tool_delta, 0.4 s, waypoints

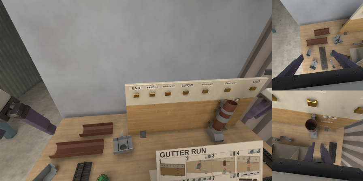R 556 386 375, -2 98 21, 100 0 9, 25. L -313 267 197, -3 94 34, 99 0 11, 128. Base. Camera 659, 0 54 84, 100 0 0

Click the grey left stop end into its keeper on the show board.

R401545611500500501500 L500500500
